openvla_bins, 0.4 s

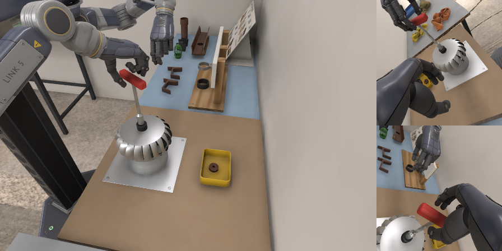R -153 -133 606, 13 62 77, 68 -62 38, 45, tips 15 17 124, 24 76 125, 6 77 125, -10 41 66, -21 39 59. L -103 -246 807, 0 73 69, 12 -68 72, 42, tips 15 -19 124, 24 -75 125, 6 -75 125, -10 -40 66, -21 -39 60. Base. Camera 665, 0 -72 -69

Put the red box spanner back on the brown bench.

121 126 131 194 171 82 120 128 128 128 128 128 128 128 128 128 128 128 128 128 128 128 128 128 128 128 128 128 111 128 128 128 128 128 128 128 128 128 128 128 128 128 128 128 128 128 128
